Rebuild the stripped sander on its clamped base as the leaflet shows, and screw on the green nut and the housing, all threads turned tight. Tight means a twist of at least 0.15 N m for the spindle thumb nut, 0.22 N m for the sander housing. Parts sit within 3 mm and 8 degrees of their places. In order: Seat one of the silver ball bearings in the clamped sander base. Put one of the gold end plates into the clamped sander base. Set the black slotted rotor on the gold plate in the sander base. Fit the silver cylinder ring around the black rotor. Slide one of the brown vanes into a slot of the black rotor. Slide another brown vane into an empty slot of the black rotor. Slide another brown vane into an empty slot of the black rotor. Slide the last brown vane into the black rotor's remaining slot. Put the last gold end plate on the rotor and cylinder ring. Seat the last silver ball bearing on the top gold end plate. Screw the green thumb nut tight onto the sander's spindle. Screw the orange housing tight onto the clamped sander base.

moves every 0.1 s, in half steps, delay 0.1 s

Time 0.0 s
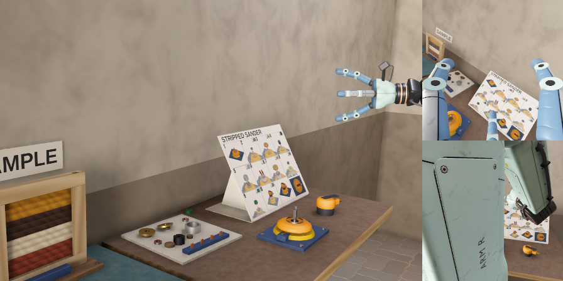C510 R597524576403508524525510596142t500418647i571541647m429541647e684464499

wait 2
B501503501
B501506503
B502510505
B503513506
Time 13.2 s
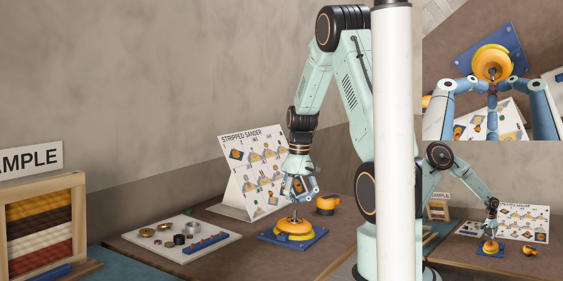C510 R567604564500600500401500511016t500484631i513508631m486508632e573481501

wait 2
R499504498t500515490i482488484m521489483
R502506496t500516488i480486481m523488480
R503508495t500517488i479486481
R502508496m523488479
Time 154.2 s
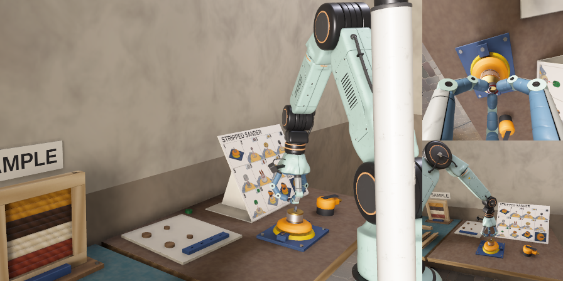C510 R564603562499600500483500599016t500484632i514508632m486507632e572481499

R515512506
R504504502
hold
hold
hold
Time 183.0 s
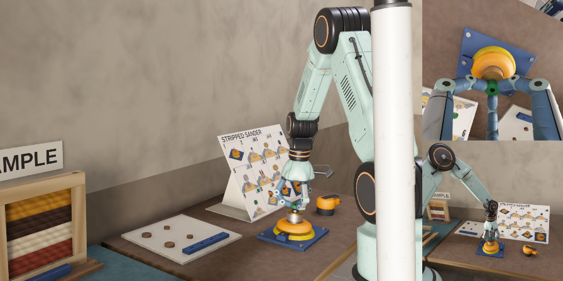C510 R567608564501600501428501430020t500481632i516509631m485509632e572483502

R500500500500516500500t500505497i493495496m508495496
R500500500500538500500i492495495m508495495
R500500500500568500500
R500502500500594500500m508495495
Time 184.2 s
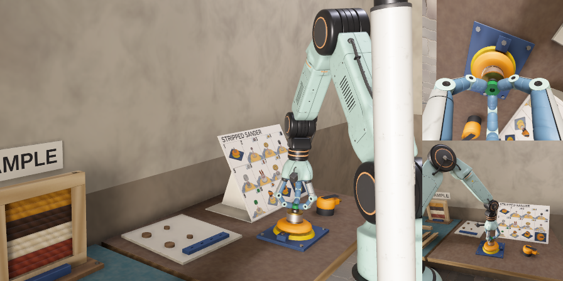C510 R567608564502600499440502580020t500481631i516508631m485509632e572483503

R500502500500608500500
R500500500500608500500
R502500499500608500500
R500502500500610500500
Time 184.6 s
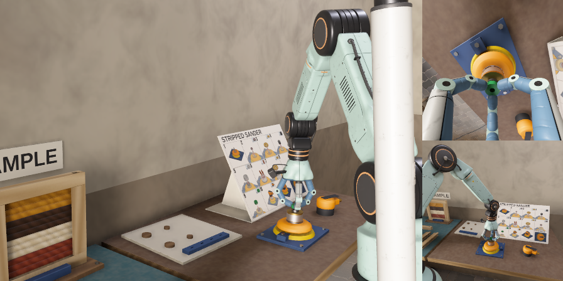C510 R567608564502600498517502599020t500481631i516508631m485509632e572484504

R499502498500608500500
R499500498502608499500
R500500500502608499500
R500500500500608500500
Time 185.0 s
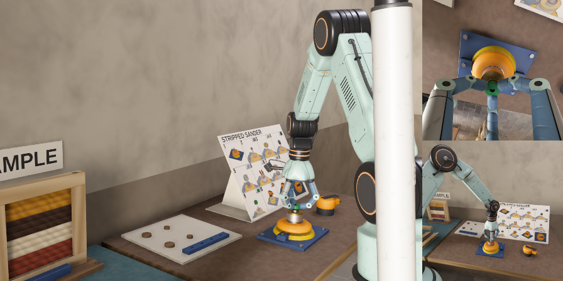C510 R567608564500600497583501555020t500481631i516508631m485509632e572484504

R500500500500608500500
R500502500502610499500
R500502500502608499500
R500500500500608500500
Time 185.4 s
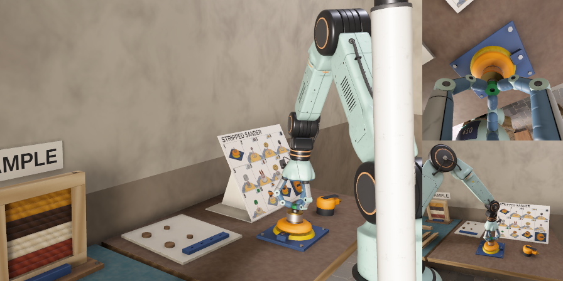C510 R567608563499600498597501477020t500481631i516508631m485509632e573483504

R500500500500608500500
R500500500500602500500i491497495m508494495
R500500500500580500500
R500500500500552500500
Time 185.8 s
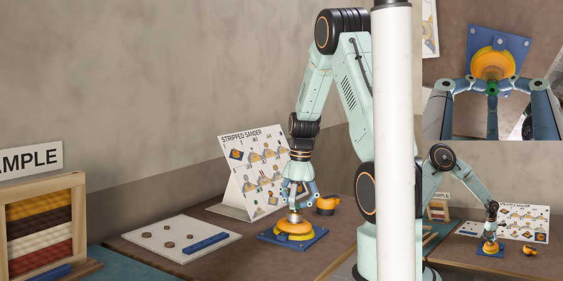C510 R567608563498600500551500414020t500481631i516508631m485508632e573483503

R500502500499524498500
R500502500499508498500
hold
R500500500
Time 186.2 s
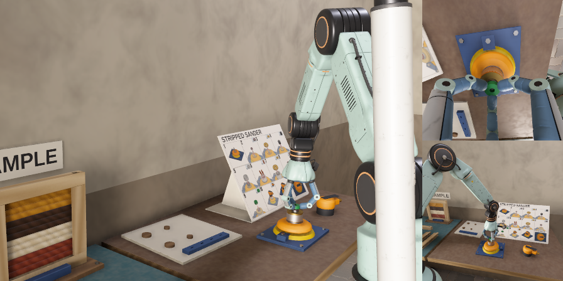C510 R567608563499600500529500404020t500481631i515509631m484508632e573483503

Rt500504498i494497497m507496496
R500500500500496500500t500501499i498499499m502499499
R498500501499490498500t500499500i501500500m499500500
R498502501499472498500t500497500i503502500m497502500
R500502500499448498500t500497500
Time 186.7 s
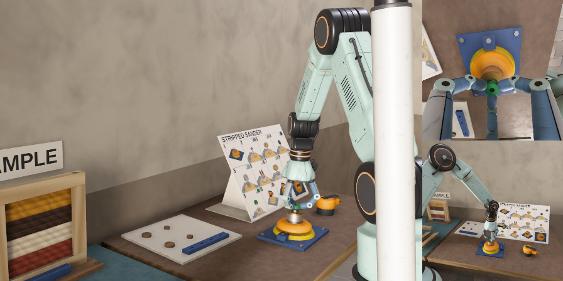C510 R567608563499600499532499405022t500480632i516509632m484508632e573483503

R500502500500420500500
R500502500500400500500
R500502500500392500500i501500500m498501500
R500500500500390500500t500499501i502501501m498502501
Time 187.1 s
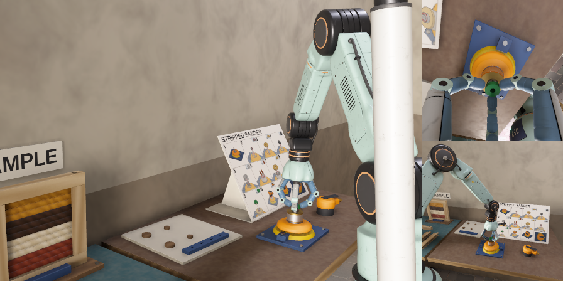C510 R567609563500600499577499437027t500477632i518511631m481510632e572483504

R500500500500390500500
R500500500498388501500
R500500500498388501500
R500500500498390501500
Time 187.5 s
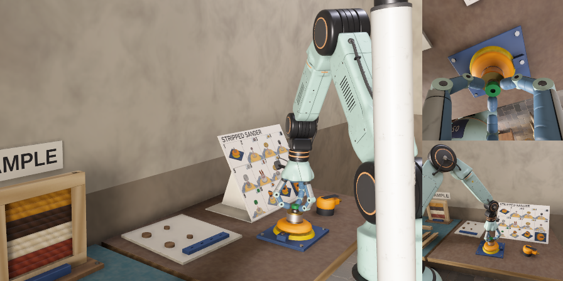C510 R567609563501600499599499515030t500476632i520512632m480511633e572483504

R500500500500390500500
R500500500501392502500
R500500500498390501500
R501500502498390501500
